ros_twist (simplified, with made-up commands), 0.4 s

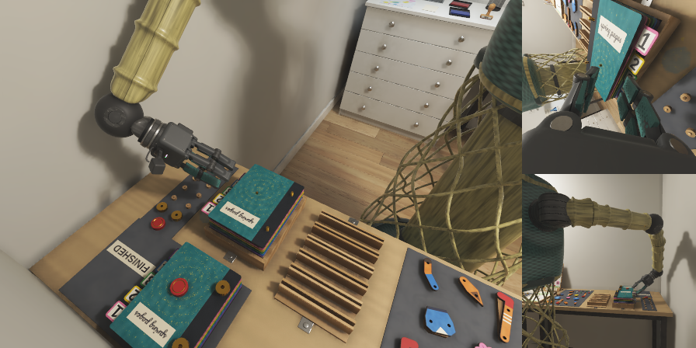R 724 -212 917, -70 43 -57, 34 -51 -80, 44. Base. Camera 834 220 1375, -31 -62 -72, -91 42 3

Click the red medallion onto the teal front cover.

twist: {linear: {x: 0.092, y: -0.002, z: -0.013}, angular: {x: -0.45, y: -0.51, z: -0.07}}
gripper: {position: 0.046}
cmd_vel: {linear: {x: 0.000, y: 0.000}, angular: {z: 0.000}}
